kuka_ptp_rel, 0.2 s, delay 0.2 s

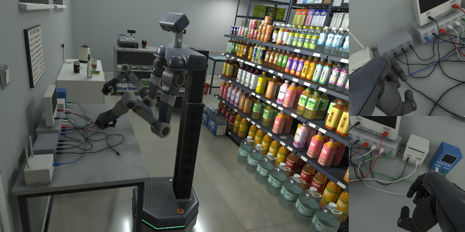R joints 18 17 15 114 30 -103 -12, 440 -269 159, 0 35 -94, 100 0 0, 10, tips 17 29 106, 17 65 108, 7 44 74, -10 40 66, -22 39 60. L joints 32 16 -1 113 34 -100 -9, 441 269 156, 0 -34 -94, -100 0 0, 10, tips 18 -29 106, 18 -65 108, 6 -44 74, -10 -40 66, -21 -39 60. Torso joints 614. Base. Camera 391 1539 752, -23 -90 -37, -97 20 10

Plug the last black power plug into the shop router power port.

R: PTP_REL {A1 0.07, A2 0.03, A3 0.05, A4 -0.10, A5 0.06, A6 -0.01, A7 -0.09}
R: GRIP(10.3)
L: PTP_REL {A1 -0.07, A2 -0.02, A3 -0.06, A4 0.07, A5 -0.08, A6 0.01, A7 0.09}
L: GRIP(10.3)
SET_base({forward -15.5, left 41.5, turn_left 6.56})
